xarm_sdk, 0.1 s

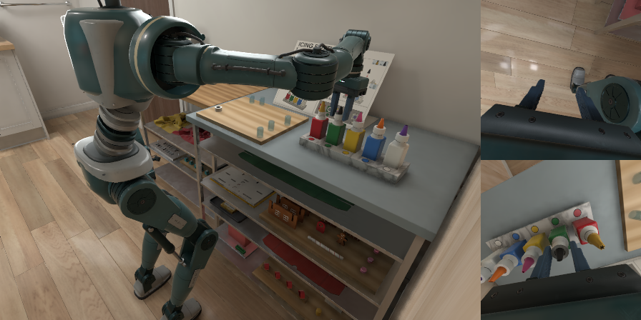R 476 -455 987, -1 0 -100, 15 99 0, 35. L 144 290 462, -1 0 -100, -1 -100 1, 61. Base. Camera -311 -790 1309, 61 59 -53, 70 -71 1
right.set_servo_cartesian([476.0, -455.4, 987.2, -180.0, -0.6, 171.5])
right.set_gripper_position(270)
left.set_servo_cartesian([143.6, 289.8, 462.1, 179.7, 0.7, -0.5])
left.set_gripper_position(474)
base.move(0.0, 0.0, 0.0)

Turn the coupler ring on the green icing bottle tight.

right.set_servo_cartesian([475.9, -455.5, 986.9, -179.9, -0.6, 171.3])
right.set_gripper_position(180)
left.set_servo_cartesian([143.6, 289.5, 462.3, 179.7, 0.7, -0.5])
